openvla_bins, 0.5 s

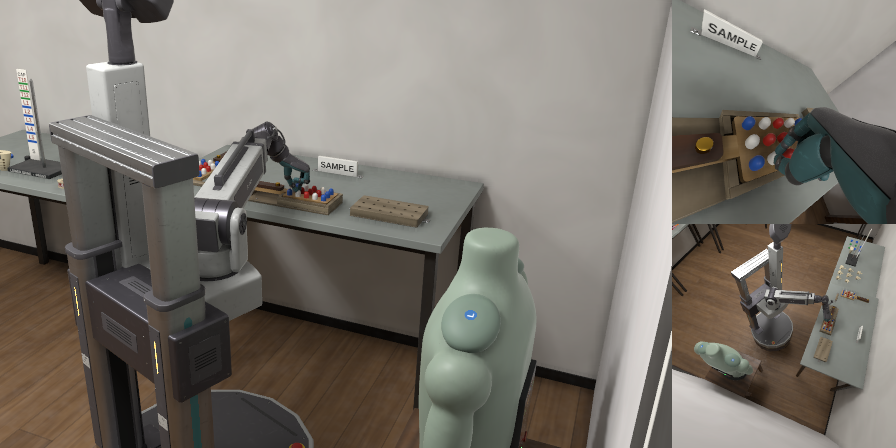R -129 -118 2340, -1 91 41, 93 -15 35, 0, tips 16 45 121, 21 57 121, 6 38 87, -9 31 79, -18 32 70. Base. Camera 1673, 2 -92 -40

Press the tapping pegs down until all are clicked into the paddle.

127 114 123 128 128 128 0 128 125 129 128 119 125 128 128 128 128 128 128 128 128 128 128 128 128
